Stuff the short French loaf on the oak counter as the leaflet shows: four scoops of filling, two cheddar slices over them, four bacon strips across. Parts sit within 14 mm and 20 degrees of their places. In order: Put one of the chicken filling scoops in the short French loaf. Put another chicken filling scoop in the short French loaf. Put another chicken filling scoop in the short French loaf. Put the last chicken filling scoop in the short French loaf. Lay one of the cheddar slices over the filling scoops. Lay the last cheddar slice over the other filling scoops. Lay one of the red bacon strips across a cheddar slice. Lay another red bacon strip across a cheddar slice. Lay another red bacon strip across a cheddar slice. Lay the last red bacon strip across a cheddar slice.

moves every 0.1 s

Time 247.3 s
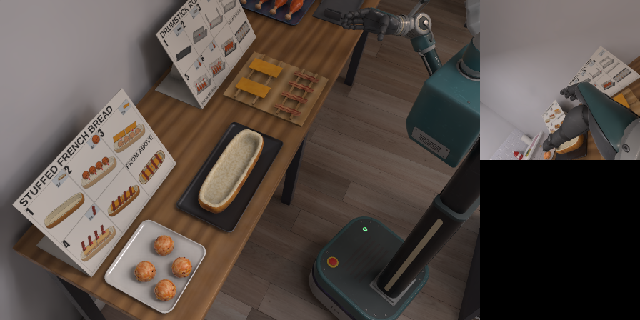C554 R600723533439484422424486563096t515488623i521606624m504606625r487607622l472604602e689786504

R500500498
Rm500498500
Ri498500500m500481499r500489501l500498501
Ri496500500m500456485r500458494l502476507
Ri495500500m502445462r502437467l506446496
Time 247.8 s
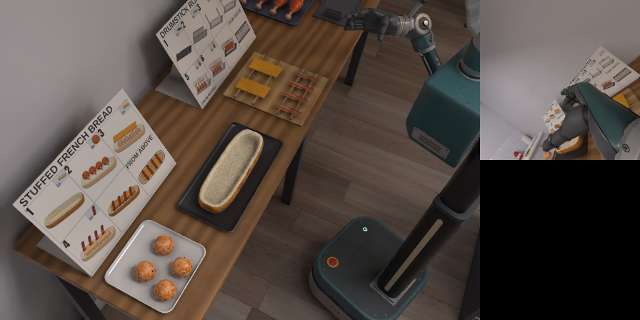C554 R600724533439484422424486563086t515488623i518605624m504573618r487578620l473590608e689786504

Rm502458456r503449447l507439468
Ri498500500m502482469r502476456l505461455
Rr501496479l501489465
Rm500499494l500501483
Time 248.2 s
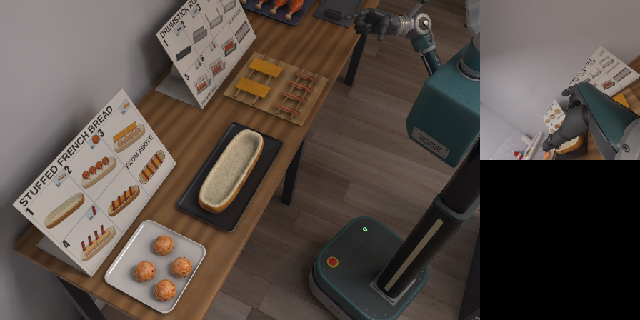C554 R600724533439484422424486563072t515488623i516605624m506544579r490539571l478538566e689786503

Rm500500495r500500498
Rr500501496l501500497 B499503501
B497509504
Rr500500498 B494519509
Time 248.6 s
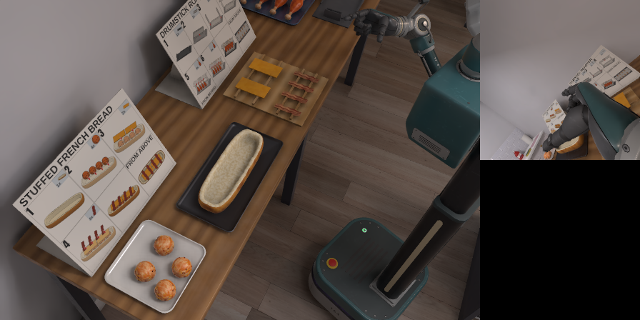C554 R598724531439484422423486563072t515488623i516605624m506544574r490540567l479539560e688786502

Rr500500499 B491529513
B488538517
B486546520
R500499499 B483553524
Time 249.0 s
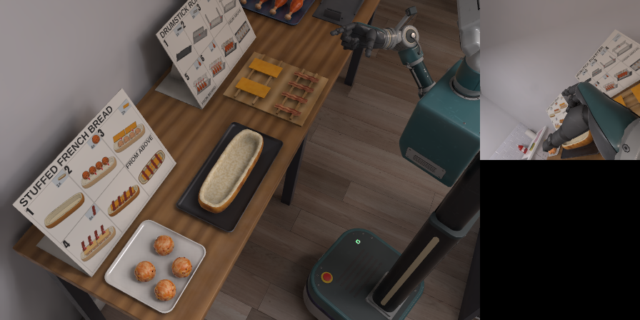C554 R585724513444484419420486558072t515488623i516605624m506544574r490540566l479539560e678786491

B481558526
B479562529
B478566530
B478568531
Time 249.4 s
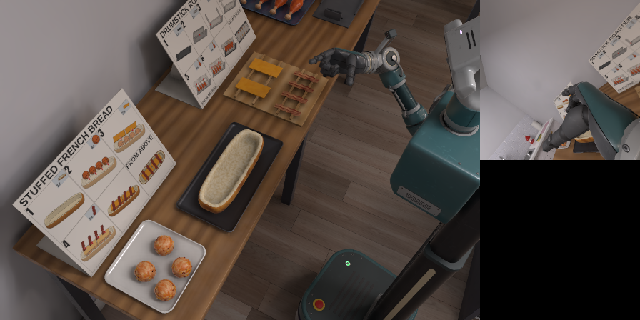C554 R569723487450484415416486552072t515488623i516605624m506544574r490540566l479539560e661786469

B478568531
B478567531
B478565530
B480562528
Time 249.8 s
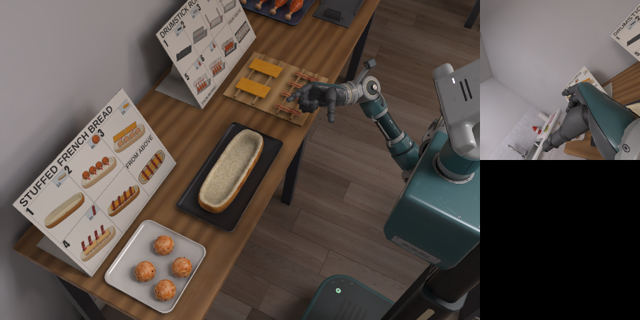C554 R552723453457484411412486545072t515488623i516605624m506544574r490540566l479539560e646786443

B482557525
B484550523
B486543520
B489535516
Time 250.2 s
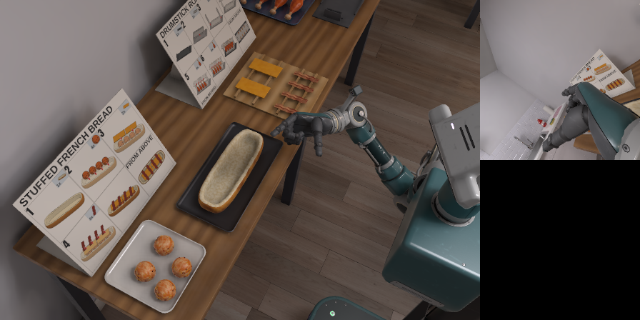C554 R540723423464484408409486538072t515488623i516605624m506544574r490540566l479539560e635786423

B492527512
B495517508
hold
R501500500
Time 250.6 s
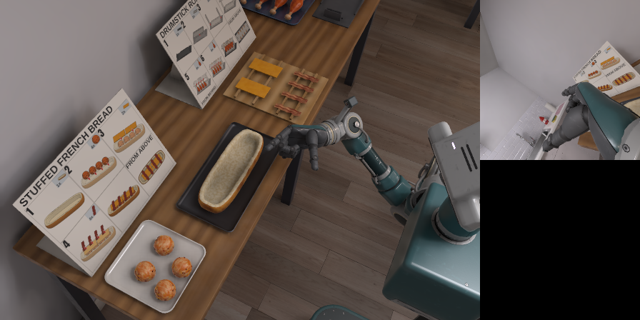C554 R538723415466484407408486536072t515488623i516605624m506544574r490540566l479539560e631786415

hold
hold
hold
hold
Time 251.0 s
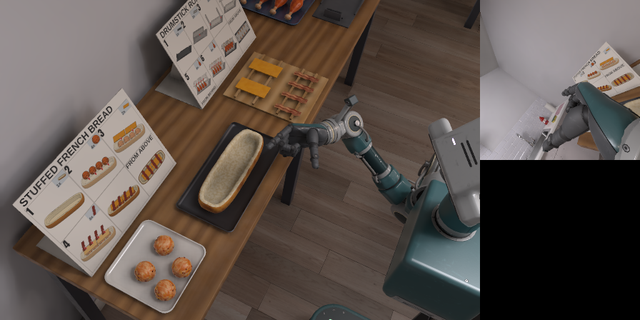C554 R538724416466484407408486536072t515488623i516605624m506544574r490540566l479539560e632786415

hold
hold
hold
hold
R499499496500499500500
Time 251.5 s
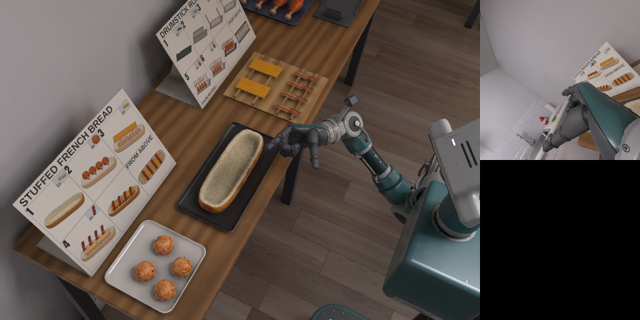C554 R538723416466484407408486536072t515488623i516605624m506544574r490540566l479539560e632786415

R497497494499498499500
R494495491498496499500
R491494488497494498500e484500503
R488492483497492497500e479500504
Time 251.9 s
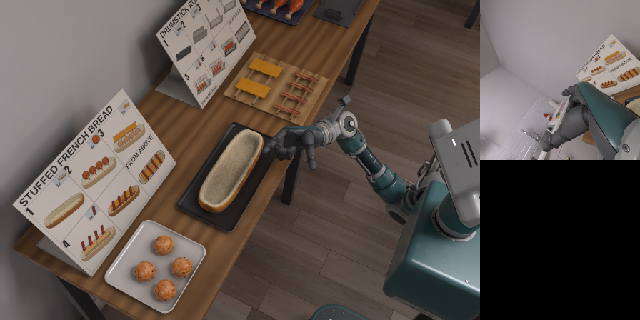C554 R535722412472481406405490530072t515488623i516605624m506544574r490540566l479539560e628786416

R485490479497490496500e475499506
R484488476496489495500e472497508
R482486472496487494500e469496509
R482485467498486493500e465494510
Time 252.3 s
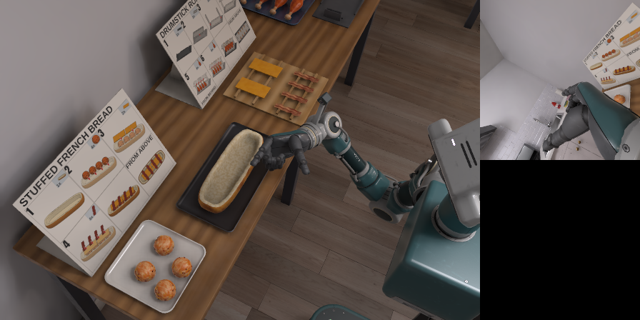C554 R529717404485478404401497516072t515488623i516605624m506544574r490540566l479539560e616785419

R481484462499485491500e461491511
R482483458500484489500e459488511
R482483454502484488500e456483512
R484484451505484487500e455479512
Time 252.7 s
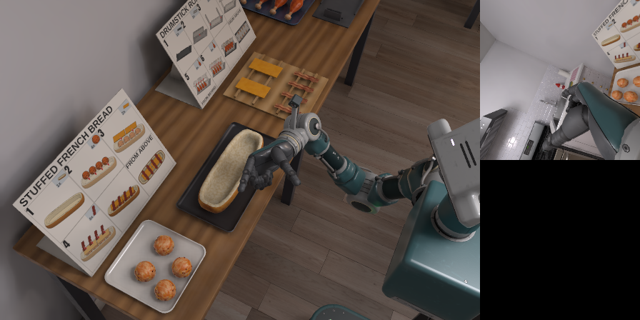C554 R520709384507479403401514490072t515488623i516605624m506544574r490540566l479539560e599781424

R485485448507485485500e453475512
R488488445510486483500
R490492443513488482500
R492496444516491482500e454462511
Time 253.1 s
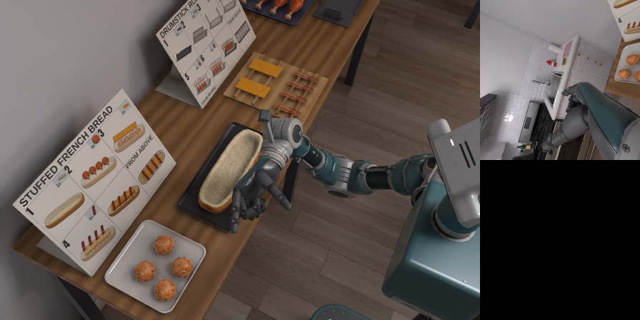C554 R515705362522489403411540476072t515488623i516605624m506544574r490540566l479539560e579769428

R493501446519494482500e456457510
R494507449522497483500e459453508
R494513453524501483500e462450506
R494518460525505484500e465448504
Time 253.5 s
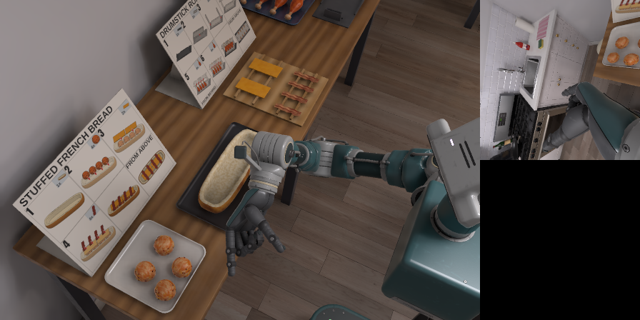C554 R513709344525509404424563486072t515488623i516605624m506544574r490540566l479539560e562750431

R492522468526509487500e469446502
R490525477527512489500e473443500
R488526485528515491500e477442498
R485527495528518494500e481444495
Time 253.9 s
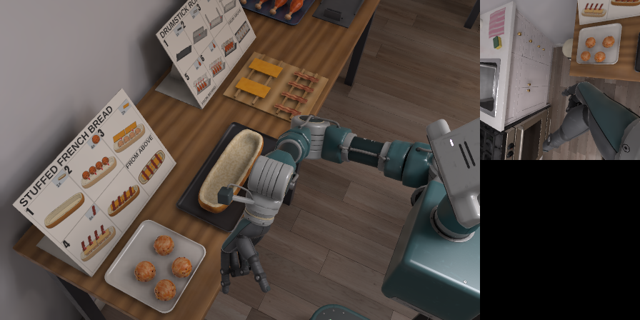C554 R507721334512545412439574530072t515488623i516605624m506544574r490540566l479539560e551727432

R482526503527520498500e485444493
R480524512527522502500e489446492
R479520520526522505500e493447491
R478515526524522507500e496451490
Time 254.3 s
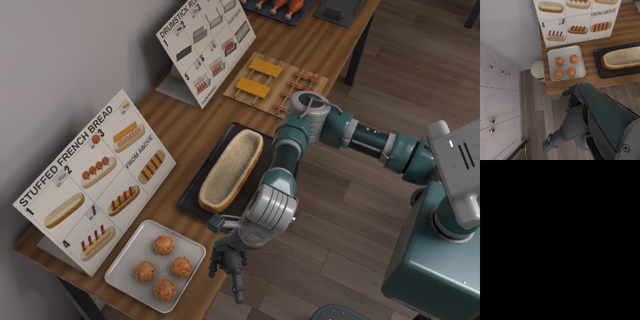C554 R497732341486574435454553571072t515488623i516606624m506544574r490540566l479539560e546705429

R477509531522522509500e499454490
R478503534521521510500e500459488
R480498534519520511500e502462488
R482492533517518512500e503466488
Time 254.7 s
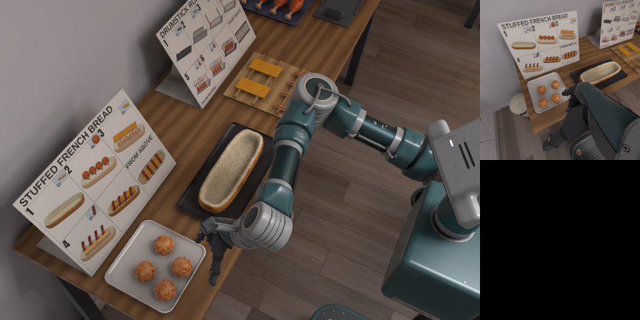C554 R487733357459585466473525593072t515488623i516606624m506544574r490540566l479539560e546688425

R484489532514516512500e504471490
R487488528512513512500e505475492
R490487525510511510500e504480492
R492488520508509509500e504483493
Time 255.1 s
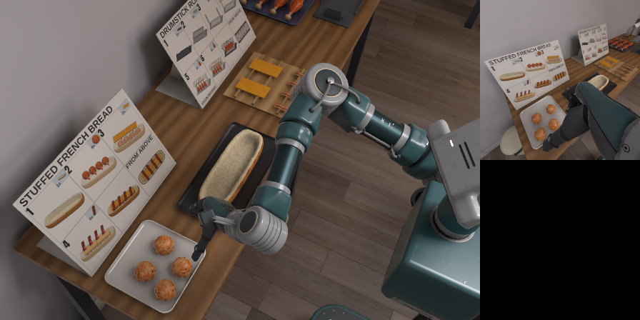C554 R481728369442581488488506599072t515488623i516606624m506544574r490540566l479539560e548676421

R494490514506507507500
R497493509504504504500
R499496504502502502500
hold
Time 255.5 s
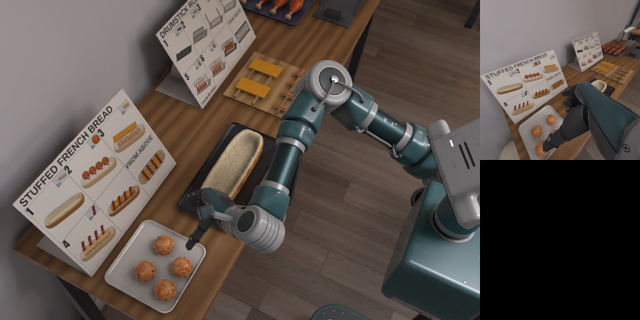C554 R479725373437578496494500600072t515488623i516606624m506544574r490540566l479539560e549673420

hold
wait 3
R502500498
hold
hold
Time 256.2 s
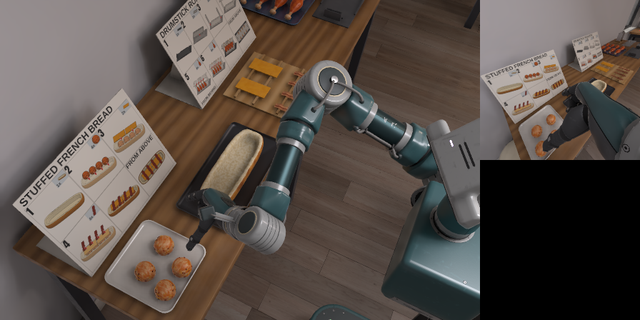C554 R480725373437578496494500600072t515488623i516606624m506544574r490540566l479539560e549673420

hold
R501501499
R501505499e500504499
R501512499e500511499
R501518499e500518499
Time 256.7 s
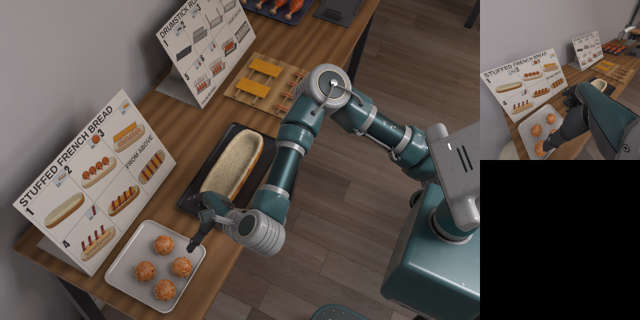C554 R480729373437578496494500600072t515488623i516605624m506544574r490540566l479539560e549675419

R501523499e499523500
R500525499e499524500
R501525499e499524500
R501522499e499523500
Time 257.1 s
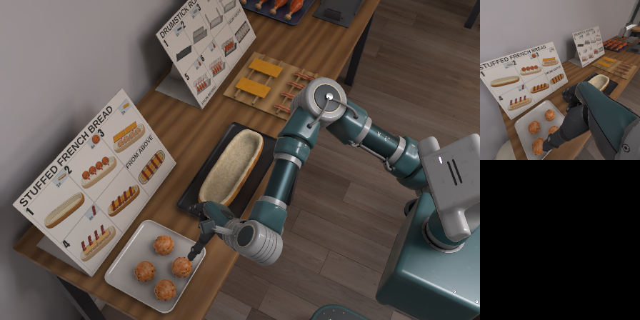C554 R480740373437578496494501600072t515488623i516605624m506544574r490540566l479539560e548684419

R501519500e500521500
R501520500e500522500
R501522500e500523500
R501522499e499523500
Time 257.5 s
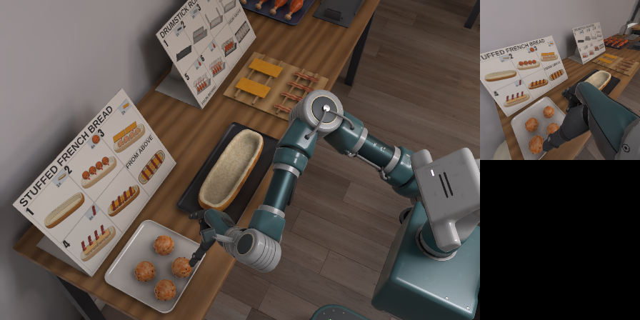C554 R480748373437578496494500600072t515488623i516606624m506544574r490540566l479539560e548694419

R500520499e499521499
R501519499e500520499
R501521499e500522500
R501521499e500523500
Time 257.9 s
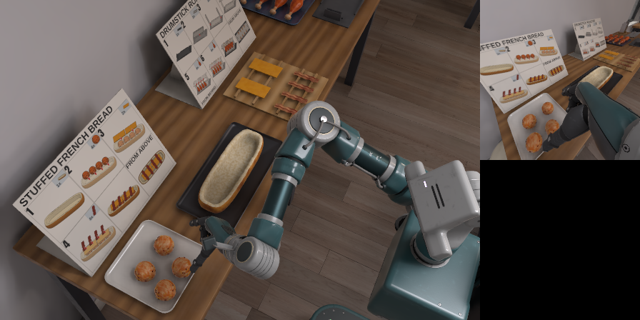C554 R480757373437578496494500600072t515488623i516605624m506544574r490540566l479539560e548702419

R501520499e500523500
R501517499e501521500
R501511500e501516500
R500505500
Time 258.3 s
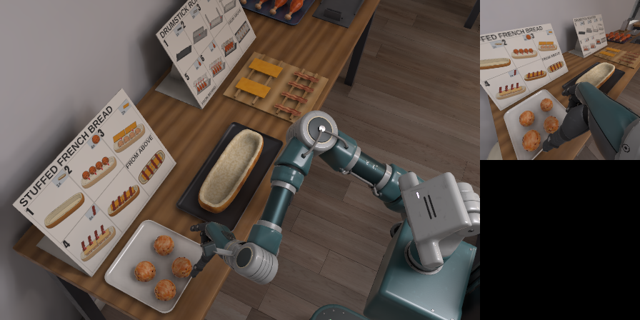C554 R480763373437577496494500600072t515488623i516606624m506544574r490540566l479539560e549710419

R501501499
hold
hold
hold
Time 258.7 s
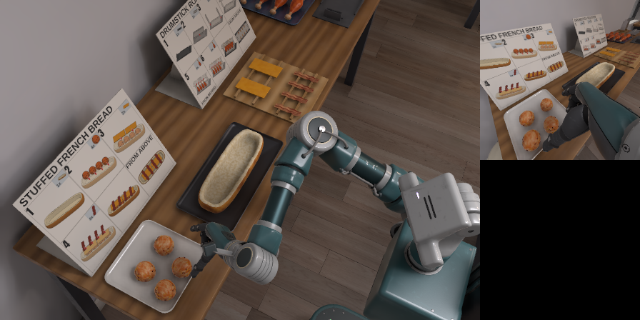C554 R480763373437578496494500600072t515488623i516606624m506544574r490540566l479539560e549711419

R499506500t500503501i500498501e496511502
R498514501501500500500t500508501i500492501e492523504
R496527503t500511501i500489501e490536508
R495535504t500512500i500488500e490538505
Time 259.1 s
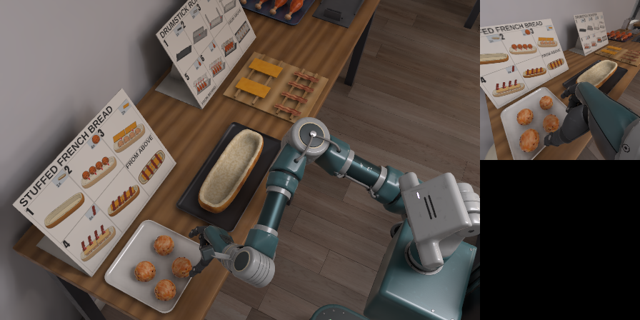C554 R478771374437578496494500600057t515497624i516595625m506544574r490540566l479539560e546719421

R495534504t500512500i500489500e493530503
R496526502t500505500i500493500e495525502
R498516501t500505500i500495500
R500509501i500499500
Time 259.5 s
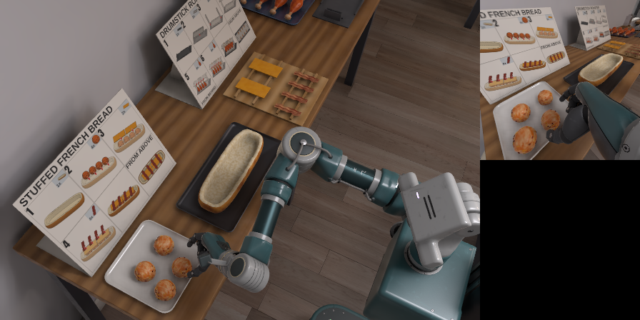C554 R477781375437578496494500600044t515506624i516586625m506544574r490540566l479539560e544729422

R500503500
hold
hold
hold
R495507499e498512500
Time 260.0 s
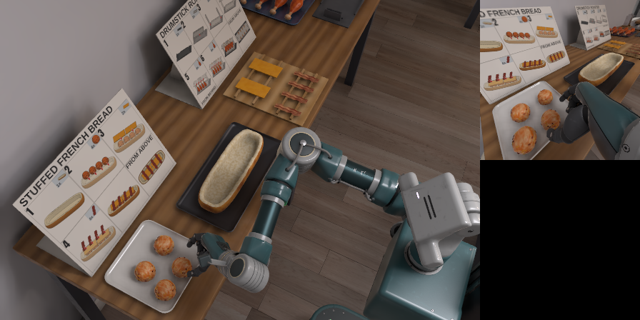C554 R476782375437578496494500600043t515507624i516587625m506544574r490540566l479539560e544730422

R490515499e496525499
R487524499e496537499
R487527499e496540497
R491521499
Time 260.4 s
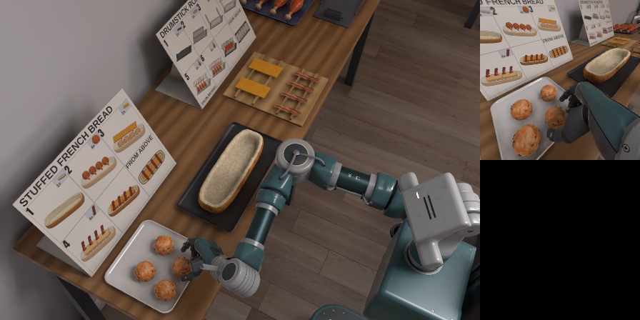C554 R471790375437578497494500600043t515507624i516587625m506544574r490540566l479539560e542743422

R496512499e500520499
Re501513501
hold
hold
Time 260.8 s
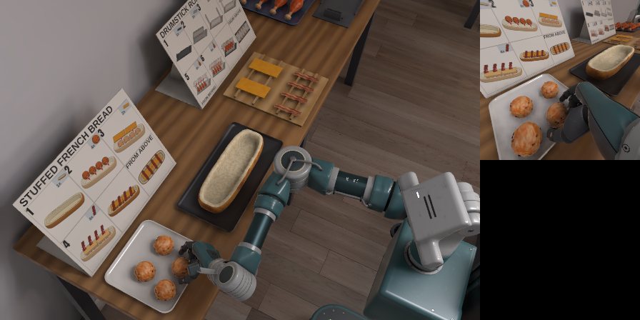C554 R470793375437578497494499600043t515507624i516587625m506544574r490540566l479539560e542748421

hold
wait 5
Rt500505500i500493500
Rt500511500i500488500
Rt500511500i500487500
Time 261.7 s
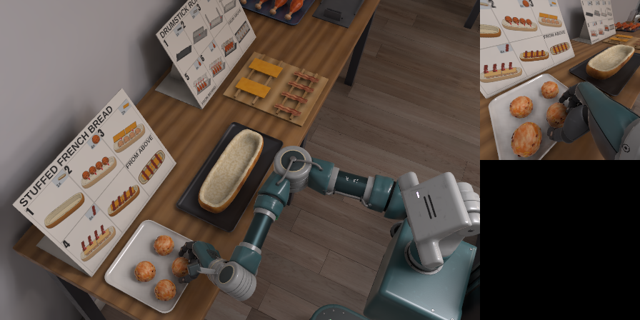C554 R470793375437578497494499600039t515510624i516583625m506544574r490540566l479539560e542748421

Rt500510500i500490500
Rt500499500i500499500
Rt500503499i500496499m500500498r500500498l500500498
R500500500t500507499i500491499m500500497r500500497l500500497
Rt501509499i501490499m500500497r500500497l501500497
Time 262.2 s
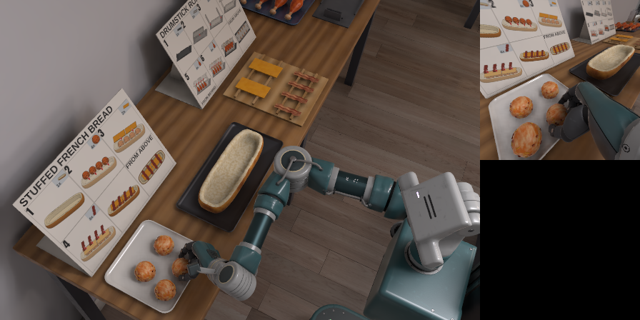C554 R470793376437578497494499600029t515516624i515575625m506544573r490540565l479539558e543748421

Rt501512499i501488499m500500497r500500497l501500497
Rt501513498i501488498m500500497r500500497
R501496500m500500497r500500497l500500498
R501491500m500500497r500500497l500500498
R502481502m500500497l500500498
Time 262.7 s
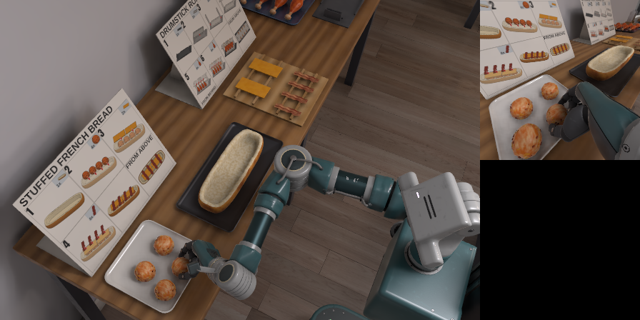C554 R470792376437578497494499600027t515517624i515574625m506544568r490540560l479539555e543747422

R504471505m500500497r500501497l500501498
R507465514500500499500e507459512
R512466527500500498500t500512499m500500497l500501498e514451522
R517471539500500498500e521465533
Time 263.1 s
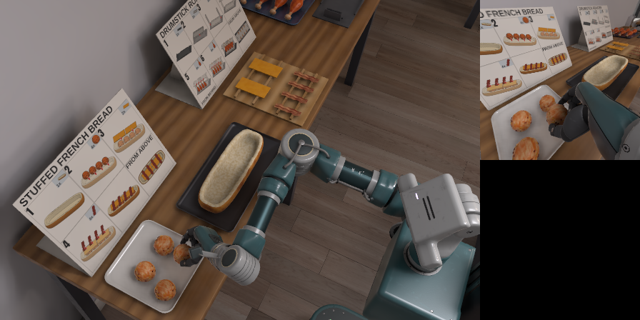C554 R473779382438578497494499600027t515517624i515574625m506544565r490541558l479540552e546733427

R520481545500500498500m500501498r500501499l500501499
R521491548500500498500
R521495548501500498500
R522498548501500497500t501512498r499501499
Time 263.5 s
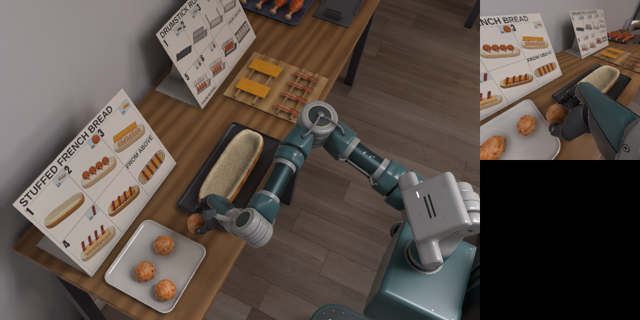C554 R481774402440580496494500600027t515517625i515574625m506545563r490541557l478541551e558728444

R522500548
R521501548500500498500
R521502547500501498500
R518504540500501498500
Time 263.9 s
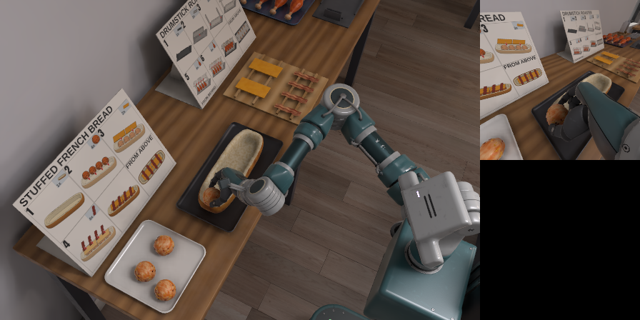C554 R491774422442582497494500600027t515517624i515574625m506545563r490542556l478541551e574728459

R514505530
R509505519501500499500
R505503510
R502501503
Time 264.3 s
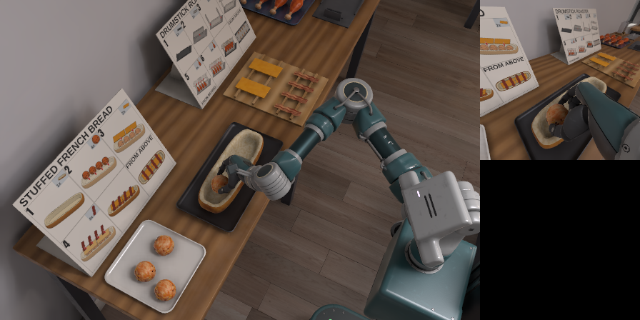C554 R495777432443582497494499600027t515517624i515574625m506545563r490542556l478541551e582730464

hold
hold
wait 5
R498507500500499500500
R495516503
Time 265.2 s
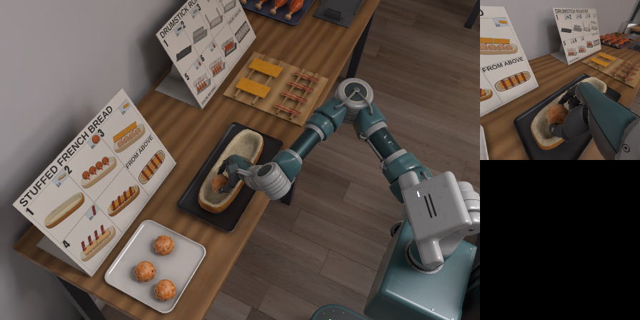C554 R495778432443582497494499600027t515517624i515574625m506545563r490542556l478541551e583730464

R495525503500499500500
R497528502500499500500
R499521500
R500512499
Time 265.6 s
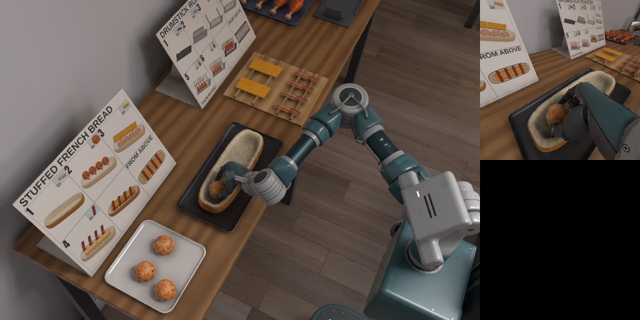C554 R493788434444583496492499600027t515517624i515574625m506545563r490542556l478541551e582736464

hold
hold
hold
Rt500506499i501494499
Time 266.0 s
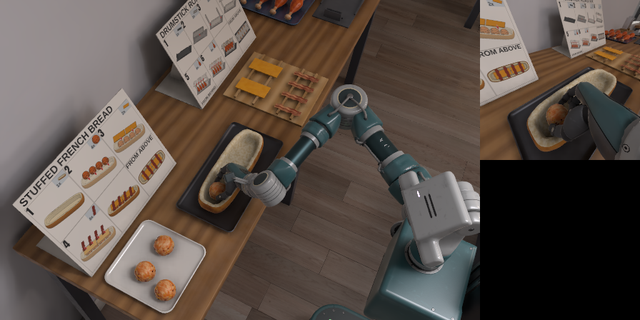C554 R493789434444583496492499600027t515517624i515574625m506545563r490542556l478541551e582736464

R501498499t500499500i500499500
Ri500501500
Rt500499500i500502500
Rt500499500i500502500
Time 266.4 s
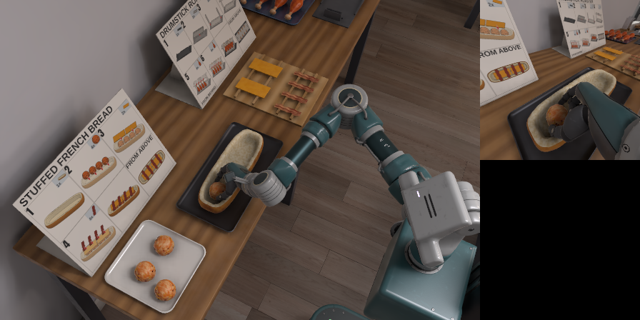C554 R493789434444583496492499600030t515515624i515576626m506545563r490542556l478541551e582736464

Rt500498500i500503500
Rt500496500i500505500m500499504r500500503l500499502
Rt500498500i500504500m500499506r500499504l501498505
R500499499t501500500i500502500m500500507r501497505l500499504
